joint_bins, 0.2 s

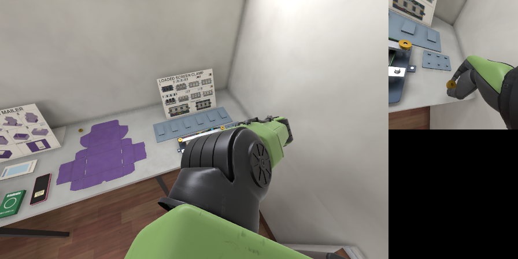R joints -44 50 34 5 113, -40 -719 68, 0 0 -100, 19 -98 0, 11, tips 15 29 124, 15 65 125, 7 45 63, -10 43 56. Torso joints 911. Base. Head -68 53. Camera 77 -70 859, 23 -56 -79, -93 -37 0

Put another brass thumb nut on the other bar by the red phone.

126 136 140 118 127 0 128 128 128 128 128 128 128 128 128 128 128 128 128 128 128 128 128 128
